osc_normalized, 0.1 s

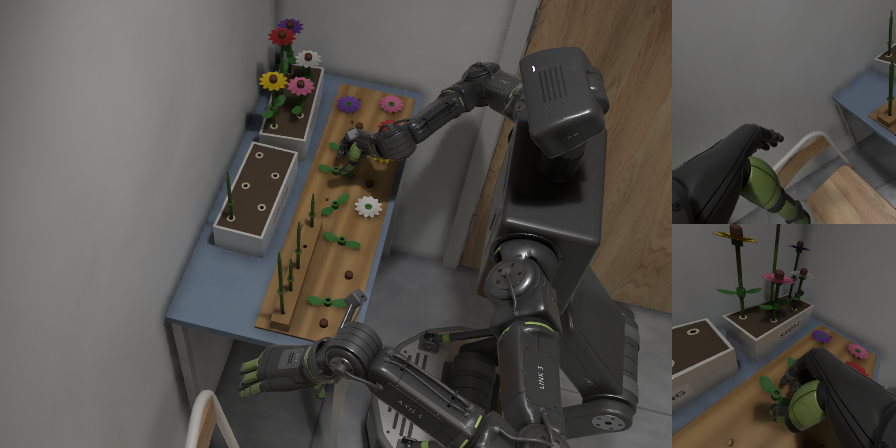R 451 -266 819, 39 18 -90, 42 -91 0, 17, tips 15 24 124, 15 69 126, 7 44 74, -10 41 66, -21 39 60. L 381 448 1071, 0 0 -100, -100 0 0, 96, tips 15 12 123, 21 -106 124, 4 -106 125, -13 -107 122, -28 -104 102. Base. Camera 221 992 2254, 11 -60 -80, -97 -25 5

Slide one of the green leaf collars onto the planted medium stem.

[-0.017, -0.021, -0.012, -0.005, 0.001, -0.035, 0.63, 0.000, 0.000, 0.000, 0.000, 0.000, 0.000, 0.000, 0.000, 0.000, 0.000, 0.000, 0.000, 0.000, 0.000, 0.000, 0.000, 0.000, 0.000, 0.000, 0.000, 0.000, -1.00, 0.000, 0.000, 0.000, 0.000, 0.000, 0.000, 0.000, 0.000, 0.000, 0.000, 0.000, 0.000, 0.000, 0.000, 0.000, 0.000, 0.000, 0.000]
